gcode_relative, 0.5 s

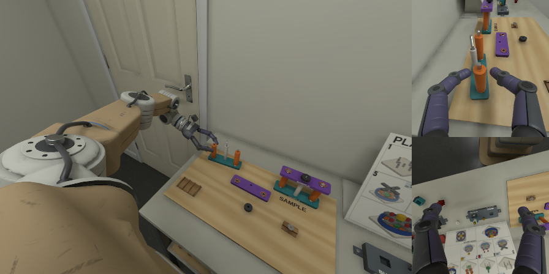R 337 -230 308, 0 0 -100, 0 100 0, 126, tips 0 -74 146, 0 74 147. L 447 432 86, 35 -83 -42, -92 -38 -1, 31, tips 0 24 146, 0 -24 146. Base. Head 48 39. Camera 81 66 549, 52 58 -63, 75 -67 0

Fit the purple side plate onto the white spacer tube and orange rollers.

T2 G91 G1 X-3.7 Y8.5 Z10.0 A1.2 B0.6 C0.3 S24.5
T2 M100 (thumb) 0.0 -1.9 0.8
T2 M100 (index) 0.0 2.3 0.3
